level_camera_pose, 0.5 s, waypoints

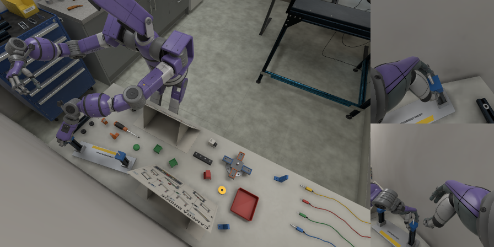R -721 664 590, 45 76 -46, -12 -46 -88, 53, tips 15 13 124, 24 81 125, 6 81 125, -10 40 66. L -626 889 445, -29 95 10, 32 0 95, 36, tips 14 -22 124, 24 -72 125, 7 -72 125, -10 -43 56. Base. Camera 1063, 1 85 52, 100 -1 0
R320666398545576454488454412053t500500500i500500500m500500500r500500500 L343722361471595510532500595036t500500500i500500500m500500500r500500500 B500500500

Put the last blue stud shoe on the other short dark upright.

L343723361471595510528498596021t502480495i499510498m499509497
